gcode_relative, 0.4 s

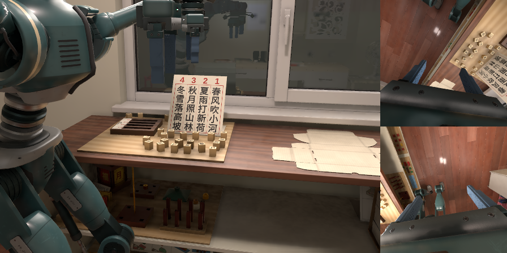R 401 -262 391, 0 0 -100, 0 -100 0, 110. L 404 156 377, 0 0 -100, -27 96 0, 82. Base. Camera 523 -895 478, -11 95 -28, 99 12 0

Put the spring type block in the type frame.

T2 G91 G1 X4.3 Y48.0 Z-32.8 A-0.1 B0.1 C42.5 S33.4
